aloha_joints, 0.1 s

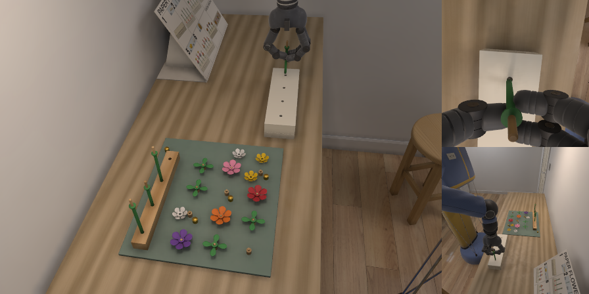R joints 94 58 -122 100 -65 -1 -62, 678 -479 129, -7 -1 -100, -97 -22 7, 0, tips 0 -13 159, 15 7 160, -15 5 159. Torso joints 909. Base. Camera 427 575 817, 31 -63 -71, -92 -38 -6
[1.638, 1.007, -2.126, 1.741, -1.133, -0.015, -1.083, 0.00, 0.000, -0.013, 0.159, 0.015, 0.007, 0.160, -0.015, 0.005, 0.159, 0.909, 0.000, 0.000, 0.000]

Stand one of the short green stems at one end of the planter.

[1.631, 1.001, -2.127, 1.734, -1.133, -0.015, -1.082, 0.00, 0.000, -0.011, 0.157, 0.015, 0.005, 0.159, -0.015, 0.006, 0.159, 0.909, 0.000, 0.000, 0.000]
